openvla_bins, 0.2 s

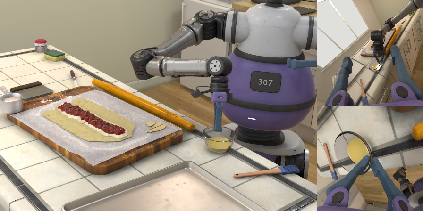R 202 76 1690, -3 100 3, 1 -3 100, 3. L 438 -136 1611, -99 0 11, 11 -11 99, 100. Camera 797, 2 -92 -40

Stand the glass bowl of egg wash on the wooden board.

128 121 125 128 128 128 0 128 128 128 128 128 128 255
